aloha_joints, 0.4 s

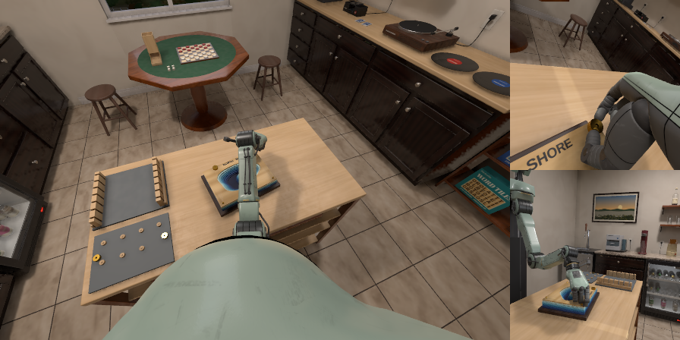R joints 6 26 86 -14 -74 28, 751 -98 61, 9 4 -100, 84 -55 5, 8, tips 23 37 128, 24 75 130, 8 54 76, -14 51 68. Torso joints 625. Base. Camera 103 -11 796, 59 -9 -81, -15 -99 0
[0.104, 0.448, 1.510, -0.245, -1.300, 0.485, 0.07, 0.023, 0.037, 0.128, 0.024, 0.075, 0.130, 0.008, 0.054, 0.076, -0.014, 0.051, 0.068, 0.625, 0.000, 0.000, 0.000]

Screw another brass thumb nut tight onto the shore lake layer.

[0.007, 0.483, 1.431, -0.536, -1.429, 1.114, 0.00, 0.023, 0.043, 0.126, 0.025, 0.068, 0.127, 0.008, 0.053, 0.076, -0.014, 0.051, 0.067, 0.624, 0.000, 0.000, 0.000]
